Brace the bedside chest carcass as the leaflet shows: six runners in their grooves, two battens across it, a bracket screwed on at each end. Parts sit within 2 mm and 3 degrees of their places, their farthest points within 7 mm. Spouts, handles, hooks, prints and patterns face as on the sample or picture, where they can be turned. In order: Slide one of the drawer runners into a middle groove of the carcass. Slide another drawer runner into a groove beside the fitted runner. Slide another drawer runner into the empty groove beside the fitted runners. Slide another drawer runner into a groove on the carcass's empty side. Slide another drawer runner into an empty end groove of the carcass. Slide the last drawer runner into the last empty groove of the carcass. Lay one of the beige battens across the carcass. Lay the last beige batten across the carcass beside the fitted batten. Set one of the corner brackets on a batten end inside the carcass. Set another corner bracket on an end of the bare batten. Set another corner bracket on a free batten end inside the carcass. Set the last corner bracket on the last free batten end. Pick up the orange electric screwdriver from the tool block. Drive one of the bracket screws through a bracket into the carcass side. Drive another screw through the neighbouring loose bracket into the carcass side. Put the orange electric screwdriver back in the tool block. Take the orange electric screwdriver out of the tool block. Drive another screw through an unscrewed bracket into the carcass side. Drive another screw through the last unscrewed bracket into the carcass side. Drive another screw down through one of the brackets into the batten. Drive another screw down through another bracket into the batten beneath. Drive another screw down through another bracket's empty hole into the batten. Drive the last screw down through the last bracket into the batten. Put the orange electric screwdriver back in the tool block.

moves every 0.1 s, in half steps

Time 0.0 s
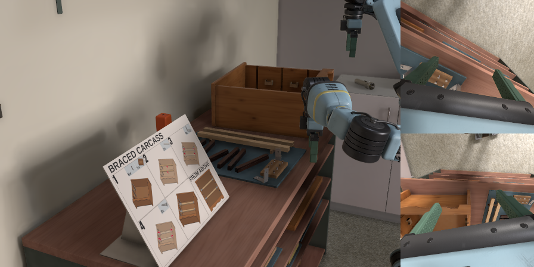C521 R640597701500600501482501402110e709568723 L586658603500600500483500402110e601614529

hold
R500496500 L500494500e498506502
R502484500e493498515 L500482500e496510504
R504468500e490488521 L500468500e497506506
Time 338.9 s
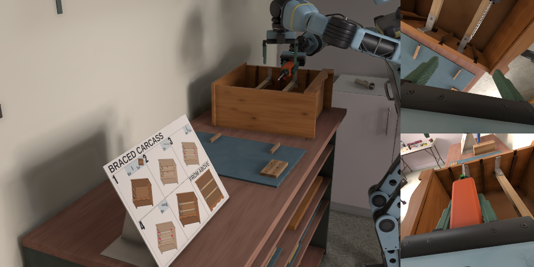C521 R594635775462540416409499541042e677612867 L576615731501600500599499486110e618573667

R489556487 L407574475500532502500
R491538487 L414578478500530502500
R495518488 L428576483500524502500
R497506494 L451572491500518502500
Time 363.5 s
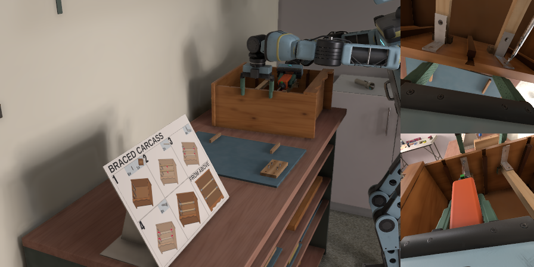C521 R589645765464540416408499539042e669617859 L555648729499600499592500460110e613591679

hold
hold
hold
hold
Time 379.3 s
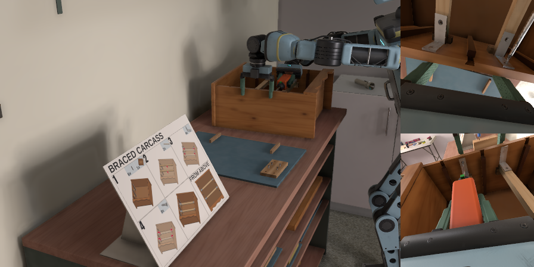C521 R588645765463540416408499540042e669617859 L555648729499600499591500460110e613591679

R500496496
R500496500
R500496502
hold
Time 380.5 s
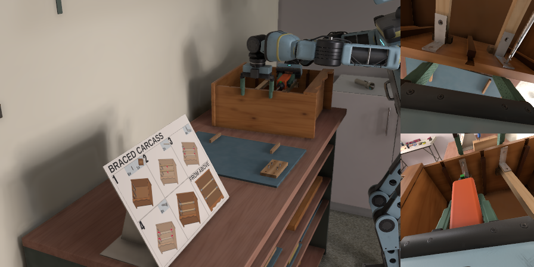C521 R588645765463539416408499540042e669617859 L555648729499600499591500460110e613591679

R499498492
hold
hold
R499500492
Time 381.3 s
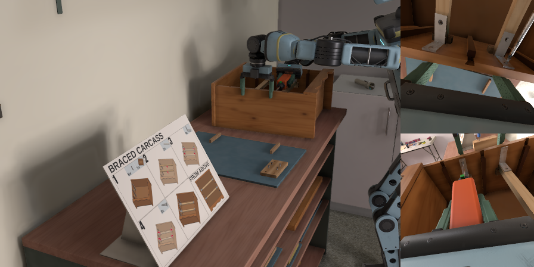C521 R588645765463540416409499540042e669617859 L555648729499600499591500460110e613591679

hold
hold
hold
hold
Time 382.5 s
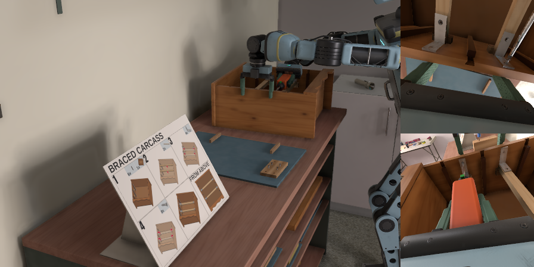C521 R588645764463540416408499540042e669617859 L555648729499600499591500460110e613591679

hold
hold
hold
hold
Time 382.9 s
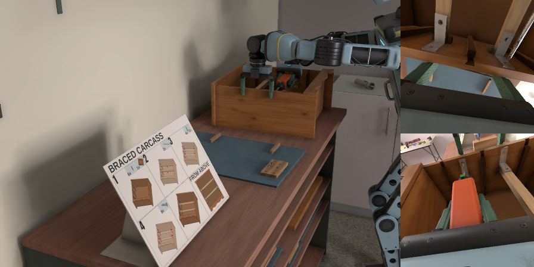C521 R588645764463540416408499540042e668617859 L555648729499600499591500460110e613591679

hold
R499498488
hold
hold
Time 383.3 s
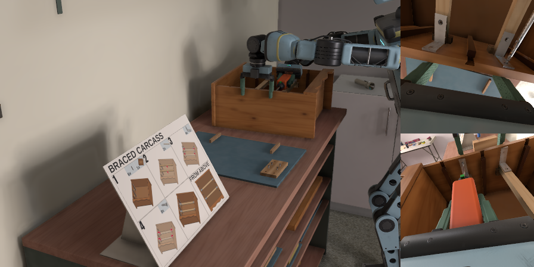C521 R588645764462540416409499540042e668617859 L555648729499600499591500460110e613591679

hold
hold
hold
hold
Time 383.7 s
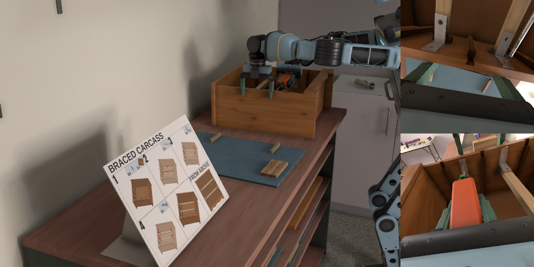C521 R588645764462540416409499540042e668617859 L555648729499600499591500460110e613591679

hold
hold
hold
hold
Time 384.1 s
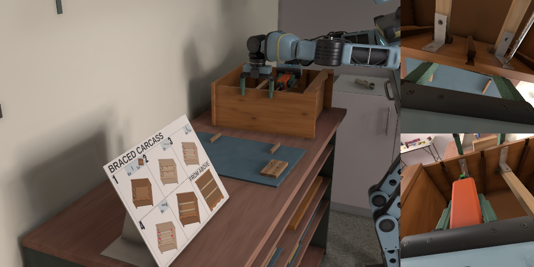C521 R588645764462540416409499540042e668617859 L555648729499600499591500460110e613591679

hold
hold
hold
hold
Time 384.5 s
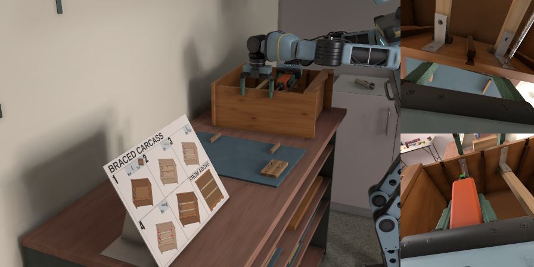C521 R588645764462540416409499541042e668617859 L555648729499600499591500460110e613591679

hold
hold
hold
hold
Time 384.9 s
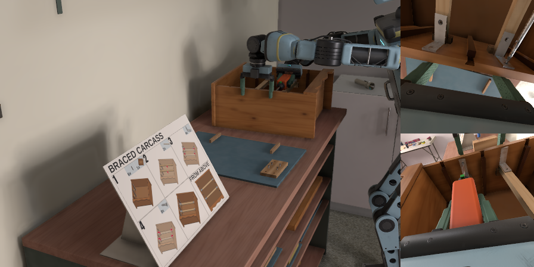C521 R588645764462540416409499541042e668617859 L555648729499600499591500460110e613591679

hold
hold
hold
hold
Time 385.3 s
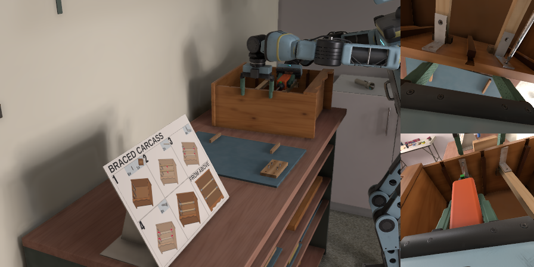C521 R588645764462540416409499541042e668617859 L555648729499600499591500460110e613591679

hold
hold
hold
hold
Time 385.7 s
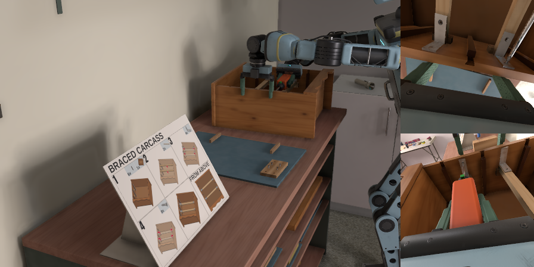C521 R588645764462540416409499541042e668617859 L555648729499600499591500460110e613591679

hold
hold
hold
hold
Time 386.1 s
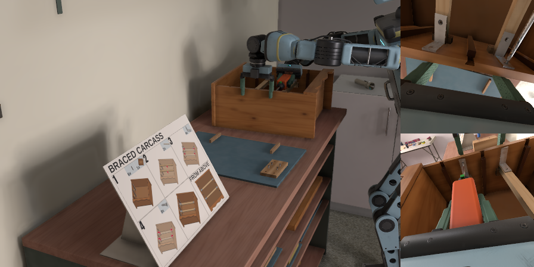C521 R588645764462540416409499541042e668617859 L555648729499600499591500460110e613591679

hold
hold
hold
hold
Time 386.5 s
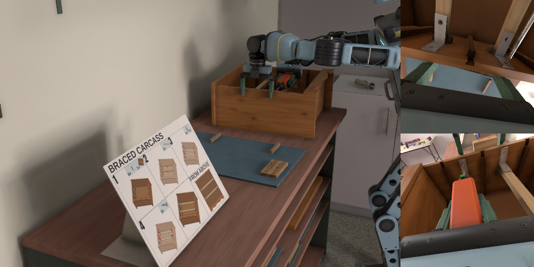C521 R588645764462540416409499541042e668617859 L555648729499600499591500460110e613591679

hold
hold
hold
hold
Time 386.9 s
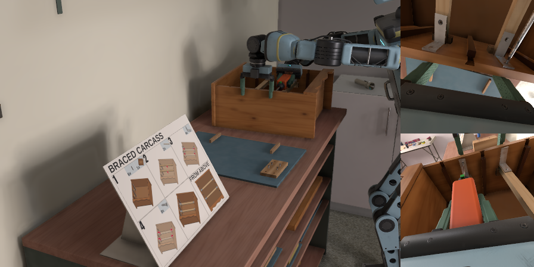C521 R588645764462540416409499541042e668617859 L555648729499600499591500460110e613591679

hold
hold
hold
hold
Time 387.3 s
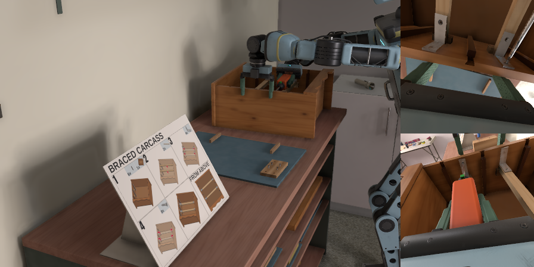C521 R588645764462540416409499541042e668617859 L555648729499600499591500460110e613591679

hold
hold
hold
hold
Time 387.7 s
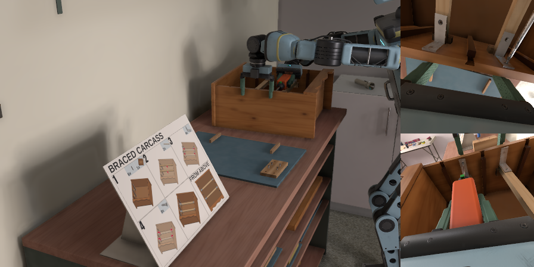C521 R588645764462540416409499541042e668617859 L555648729499600499591500460110e613591679

hold
hold
hold
hold
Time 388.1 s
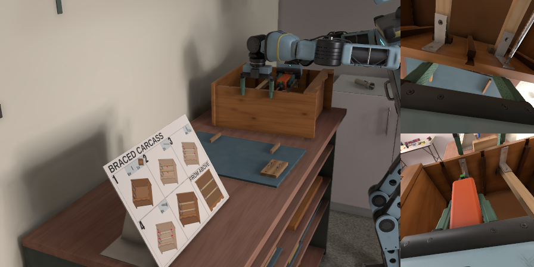C521 R588645764462540416409499541042e668617859 L555648729499600499591500460110e613591679

hold
hold
hold
hold
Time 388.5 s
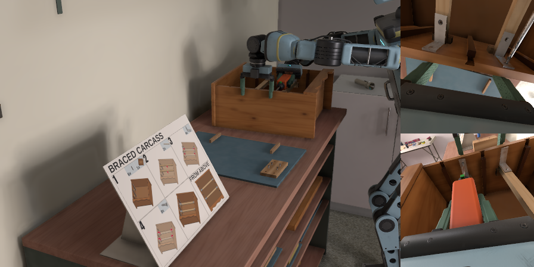C521 R588645764462540416409499541042e668617859 L555648729499600499591500460110e613591679

hold
hold
hold
hold
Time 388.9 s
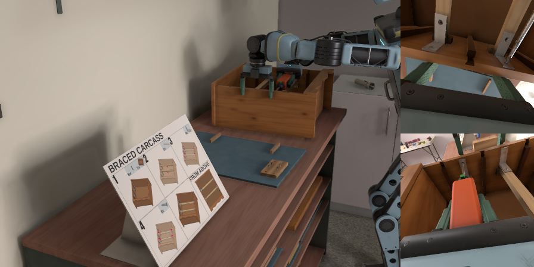C521 R588645764462540416409499541042e668617859 L555648729499600499591500460110e613591679

hold
hold
hold
hold
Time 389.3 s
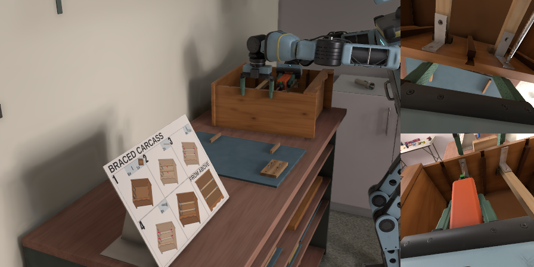C521 R588645764462540416409499541042e668617859 L555648729499600499591500460110e613591679

hold
hold
hold
R499498490 L502500502
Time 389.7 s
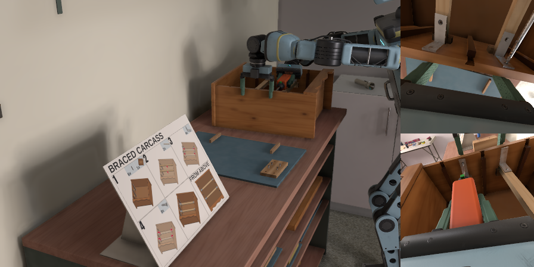C521 R588645764462540416409499541042e668617859 L555648729499600499591500460110e613591679

R498498484 L503500506
R498500480 L505500510
R498500476 L505500514
R497500472 L508500517
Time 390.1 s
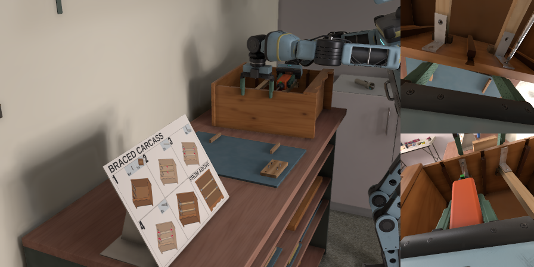C521 R588645764462539416409499541042e668617859 L555648729499600498591500460110e613591679

R497500470
hold
R495500470
hold
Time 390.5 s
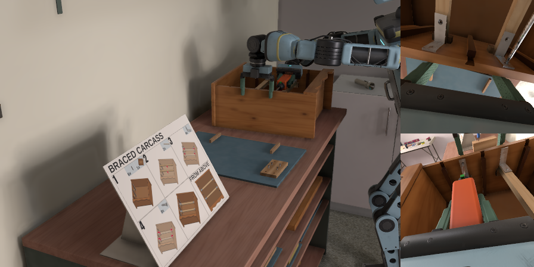C521 R588645764462539416409498541042e668617859 L555648729499600498591500460110e613591679

R495500468
hold
R495498468
R495500468
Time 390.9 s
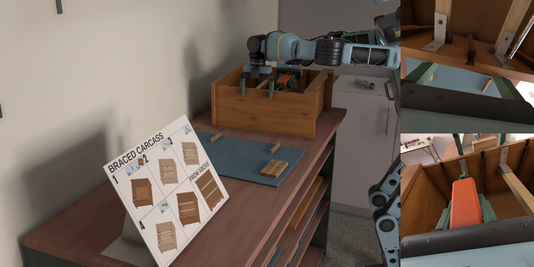C521 R588645763462540417409498541042e668617858 L555648729499600498591500460110e613591679

R495500468
R495500468
R495500466
hold
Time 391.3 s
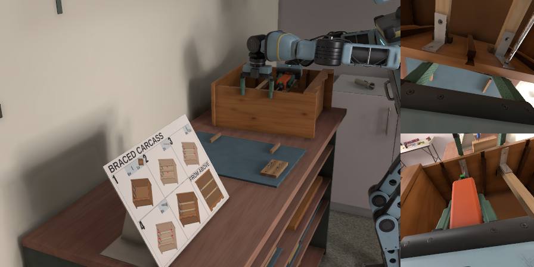C521 R588645763462540417409498541042e668617858 L555648729499600498591500459110e613591679

hold
R495500468
hold
hold
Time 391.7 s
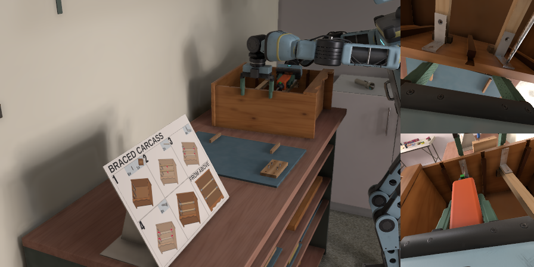C521 R587645762462540417409498541042e667617858 L555648729499600498591500459110e613591679

hold
hold
hold
hold
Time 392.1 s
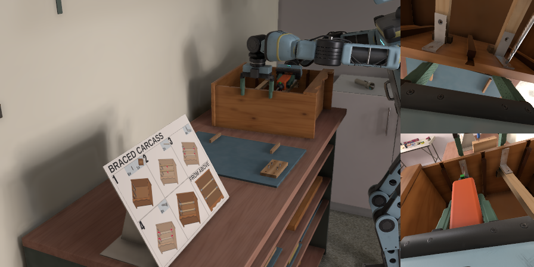C521 R587645762461540417409497541042e667617858 L555648729499600498591500459110e613591679

hold
R499498486 L505500512
R500498498 L503500506
R500498502 L502500504
